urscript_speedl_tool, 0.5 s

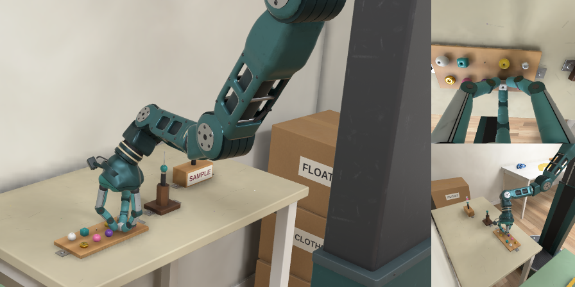R -165 710 1451, 1 100 0, 92 0 40, 12, tips 0 -14 153, 13 8 153, -12 7 152. Base. Camera 740, 2 33 94, 100 -7 0

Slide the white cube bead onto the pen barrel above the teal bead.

speedl(in_tool([0.023, 0.028, -0.118, 0.00, 0.00, 0.00]), a=5)
rq_move(255)
set_thumb([0.000, 0.000, 0.000])
set_index([0.000, 0.000, 0.000])
set_middle([0.000, 0.000, 0.000])
set_base([0.000, 0.000, 0.000])
